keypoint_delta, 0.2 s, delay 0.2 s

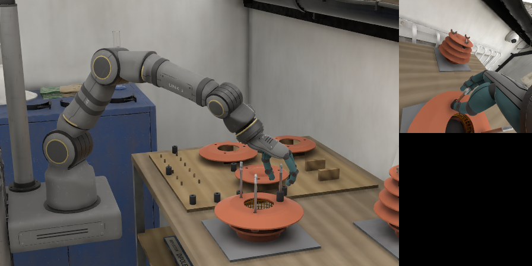R 174 493 1315, 15 96 23, 83 0 -56, 30, tips 12 20 105, 19 61 106, 5 63 105. Base. Camera 628, 0 28 96, 100 1 0

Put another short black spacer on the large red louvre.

R491443523497502497501502488t500496500i500502500m501499500 B500500500
